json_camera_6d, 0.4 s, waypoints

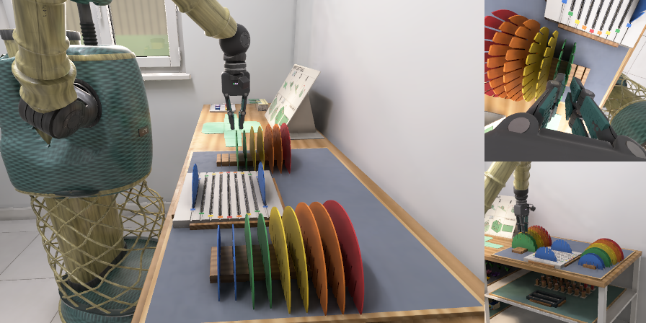R -17 -121 884, 2 93 38, -100 4 -4, 13. Camera 364, -1 -93 -38
{"arm": {"position": [-0.017, -0.121, 0.884], "rotation": [0.055, 0.377, -0.925, -0.998, 0.036, -0.045], "gripper": 0.013}}

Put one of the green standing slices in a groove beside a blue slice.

{"arm": {"position": [-0.017, -0.098, 0.893], "rotation": [0.055, 0.377, -0.925, -0.998, 0.035, -0.045], "gripper": 0.013}}
